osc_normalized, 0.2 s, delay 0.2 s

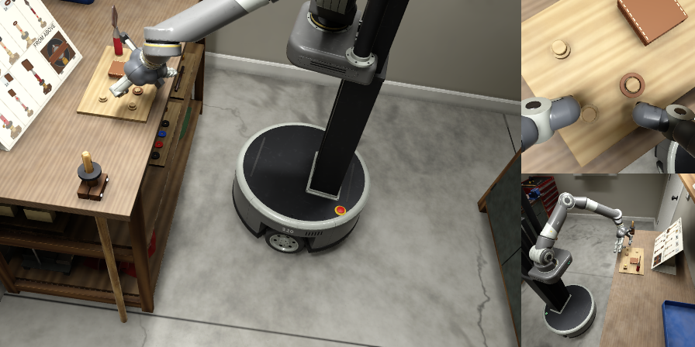R 542 448 931, 45 -26 -85, -45 -89 3, 43, tips 0 -36 160, 30 125 156, 0 31 160, -30 125 157. Base. Camera 30 1438 1914, 7 -63 -77, -96 -25 12

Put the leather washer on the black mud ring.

[0.008, -0.056, -0.019, 0.000, 0.004, -0.043, 0.43, 0.000, 0.009, -0.009, 0.000, 0.000, 0.000, 0.000, -0.006, -0.005, 0.000, 0.000, 0.000, 0.000, 0.000, 0.000]
